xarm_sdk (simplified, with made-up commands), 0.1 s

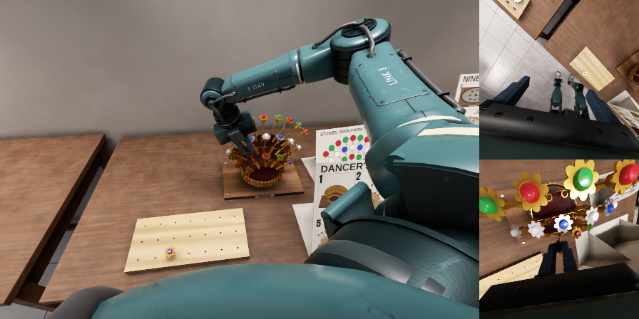R 455 -336 210, -21 -35 -91, -45 -79 41, 14. L 450 201 484, 0 0 -100, 0 -100 0, 110. Base. Head -36 46. Camera 95 -47 638, 57 -41 -72, -58 -81 0
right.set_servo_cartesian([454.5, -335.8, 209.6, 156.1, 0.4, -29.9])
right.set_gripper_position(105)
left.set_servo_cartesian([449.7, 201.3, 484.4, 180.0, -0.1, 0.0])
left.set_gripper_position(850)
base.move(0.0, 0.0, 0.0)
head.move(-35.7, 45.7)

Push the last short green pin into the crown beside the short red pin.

right.set_servo_cartesian([455.5, -336.3, 207.5, 155.1, 1.0, -30.4])
right.set_gripper_position(0)
head.move(-35.5, 45.6)
